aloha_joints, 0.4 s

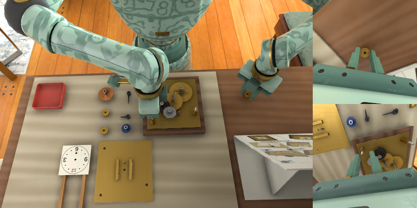R joints 117 16 -100 87 -110 101 127, 550 -44 121, 0 -1 -100, -100 -1 0, 26. L joints 80 62 -70 120 -140 113 156, 461 280 38, 1 0 -100, 68 73 1, 26. Torso joints 188. Base. Camera 818 -18 706, -44 -2 -90, 2 100 -3
[1.391, 1.078, -1.230, 2.103, -2.443, 1.979, 2.719, 0.23, 2.035, 0.280, -1.754, 1.510, -1.924, 1.760, 2.218, 0.23, 0.188, 0.000, 0.000, 0.000]

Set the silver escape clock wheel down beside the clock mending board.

[1.392, 1.078, -1.229, 2.103, -2.442, 1.979, 2.720, 0.00, 2.004, 0.136, -1.733, 1.452, -1.936, 1.753, 2.311, 0.23, 0.188, 0.000, 0.000, 0.000]
